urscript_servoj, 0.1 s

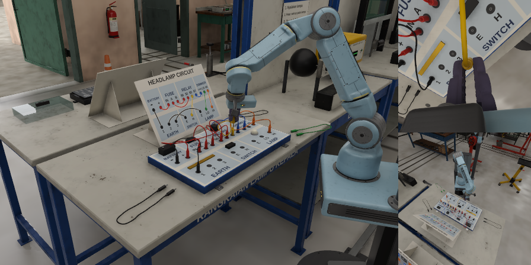R joints 19 26 42 105 -55 68 87, 536 56 159, 10 -20 -97, -91 -41 -1, 10. Torso joints 515. Base. Camera 335 1231 666, 24 -87 -43, -96 -27 0
servoj([0.3368, 0.4599, 0.7275, 1.8411, -0.9550, 1.1884, 1.5159])
rq_move(218)
set_torso([0.515])
set_base([0.000, 0.000, 0.0000])

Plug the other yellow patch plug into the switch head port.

servoj([0.2878, 0.3907, 0.6467, 2.0156, -1.1714, 1.0511, 1.6229])
rq_move(255)
